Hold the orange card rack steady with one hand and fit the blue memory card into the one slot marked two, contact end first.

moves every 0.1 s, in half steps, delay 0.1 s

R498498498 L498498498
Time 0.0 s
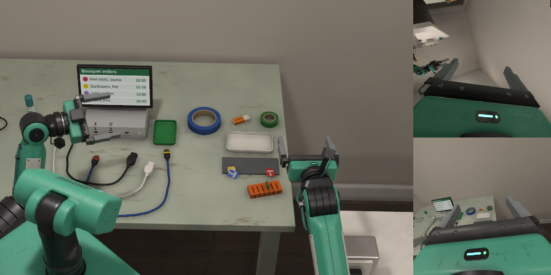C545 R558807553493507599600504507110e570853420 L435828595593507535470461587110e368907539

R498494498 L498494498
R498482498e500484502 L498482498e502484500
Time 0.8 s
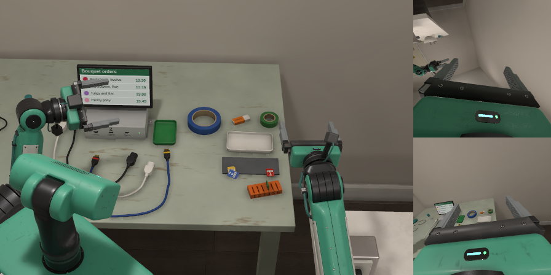C545 R558794553493507599600504507110e570842421 L435814595593507535470461587110e368895541

R500454496e500456500 L500456498e502458498
R498454496e500458502 L498456496e502458500
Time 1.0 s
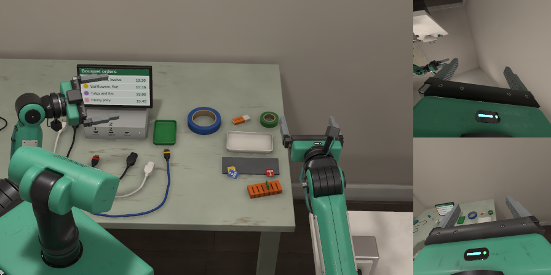C545 R558789553493507599600504507110e570837421 L435810595593507535470461587110e368891541

R498458498e500460502 L498460498e502460498
R498470498e498466498 L498470498e502466488
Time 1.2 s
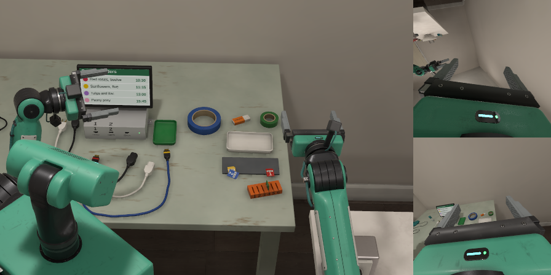C545 R558785553493507599600504507110e570833421 L435805595593507535470461587110e368887541

L498484498e502480488
hold
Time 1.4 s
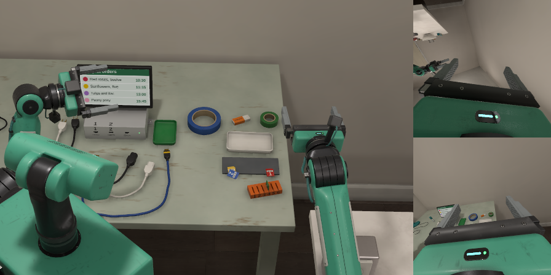C545 R558782553493507599600504507110e570829420 L435803595593507535470461587110e368883540

hold
hold
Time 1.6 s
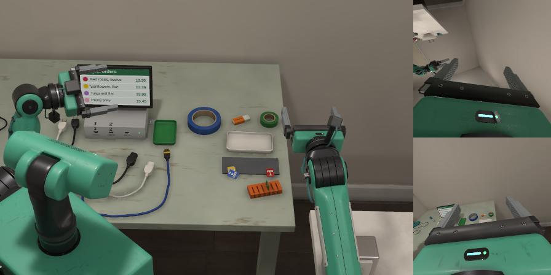C545 R558782553493507599600504507110e570828420 L435803595593507535470461587110e368882538

hold
R490516508498500500500 L516516502498504502491
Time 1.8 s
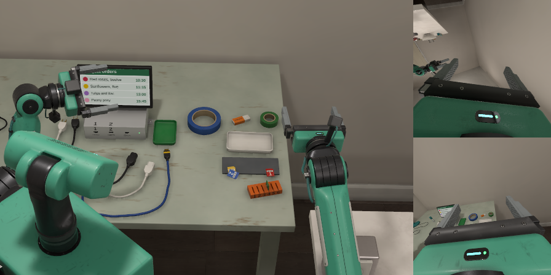C545 R558782553493507599600504507110e570828420 L435803595593507535470461587110e368882539

R482540518494498498500 L536536509496508506481
R473566531490496498500 L556556515494512510500
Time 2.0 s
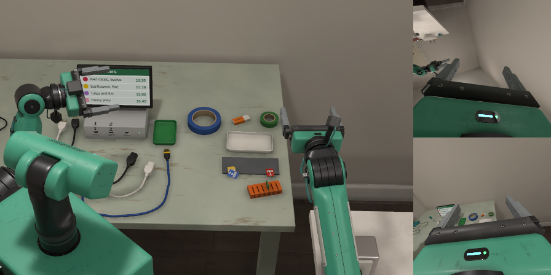C545 R557785555492508599600504507110e570829421 L437805596594509533472462588094e368882539

R467578537488496498500 L568566520494514510491
R463588539486496498500 L572574522492516512500
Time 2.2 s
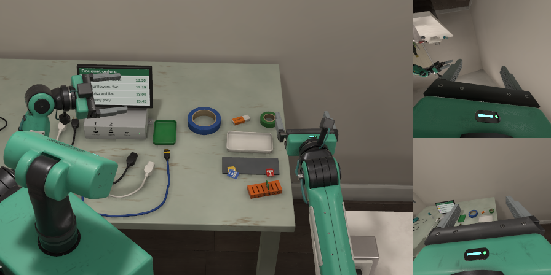C545 R554792558491512599600503509110e568831422 L443812598595513529478463590082e369883538

R465590537486496496500 L572574520492516512490
R465590537486496496500 L572574520492516512500
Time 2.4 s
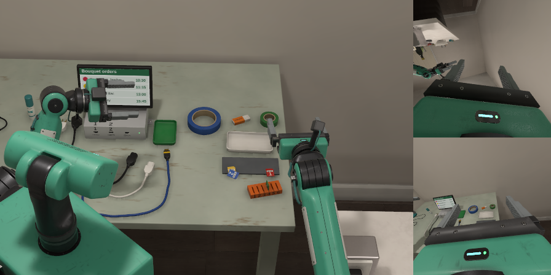C545 R550802563490517598599503510110e567834425 L451820600596518522485465593073e371883538

R467592535486496498500 L574574520492518512491
R469594535486496498500e483518530 L572576520492518512500
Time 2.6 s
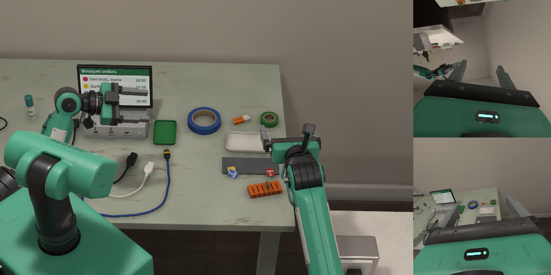C545 R547812567489522597599502511110e565837428 L459828603596522516492468594063e373883538

R471596533484494496500 L572576520494516512490
R475596531484494496500 L574576518494516514500
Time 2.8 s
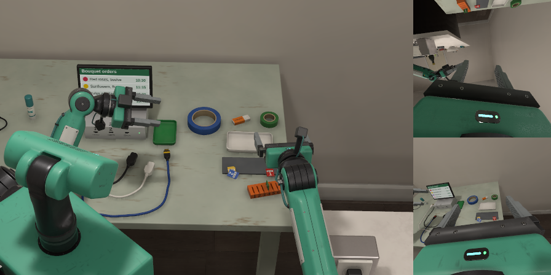C545 R544822571487528595599501513110e563839431 L467836605596527509500470595054e376882540

R479598528484496496500 L574574518492516514491
R485600524486496496500 L572574518492516512500
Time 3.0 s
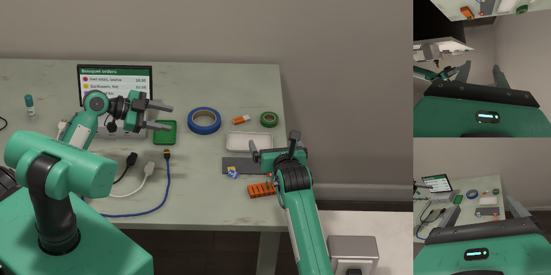C545 R542830574486532594599501515110e561841434 L473842606595530504505472596053e380881542

R489602522484496498500 L570576518492516512500
R498602516484496498500 L570576518494516512500
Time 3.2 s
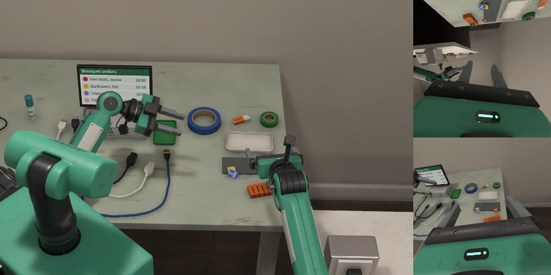C545 R540843577485538591599500517110e559843436 L482853609594535495514476596044e384880545

R504604510484494496500 L570576516494516512500
R510604506484494496500 L570576514492516514500
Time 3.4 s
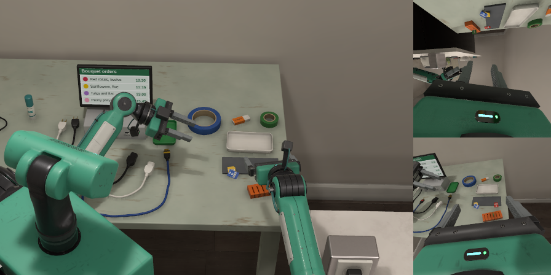C545 R540852579484543589598500518110e557845438 L488859611592538490519479596044e389878548

R514602506484496496500 L570576512492516514497
R516600508486496498500 L568576512494514512500
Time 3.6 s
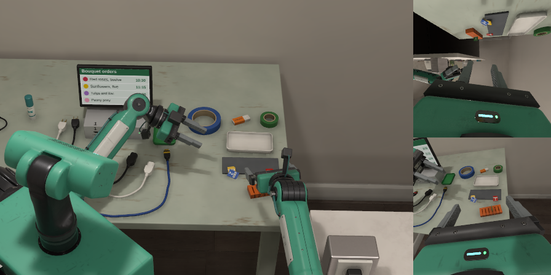C545 R542866580482549585598500521110e556846440 L498870613588543482527484595044e395875550

R516596510486496498500 L564576507494514512500
R514584512488496496500 L556570503494512510500
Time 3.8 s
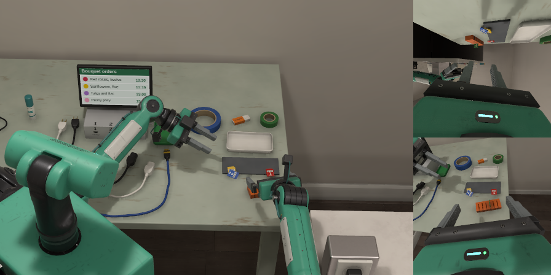C545 R543877582481554582598500522110e554848442 L505878614586546476533488594041e401872553

R514570512490498496500 L546560497496510508500
R510552508492498498500 L532546493496508508500
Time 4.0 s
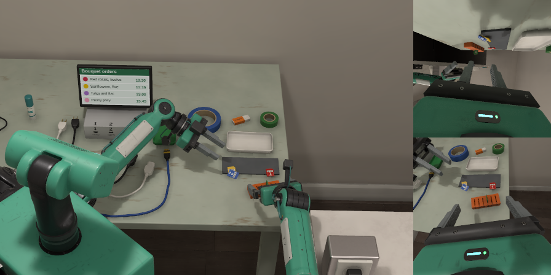C545 R545885583481557580597500524110e552849445 L511886614583548470538492592041e408868556

R506536504 L522532489
R504516500498500500500 L510514492500502502500
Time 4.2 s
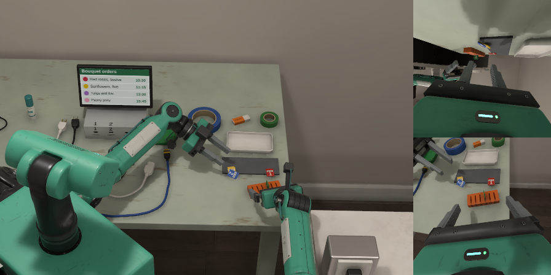C545 R546891584480559578597500524110e550850448 L514890613581549467541494591041e412865557

R500504498
L498496498
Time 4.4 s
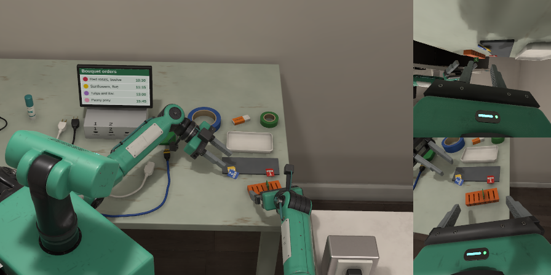C545 R547892585480560578597500524110e549850449 L515892613580550467541494591041e414865557

hold
hold
hold
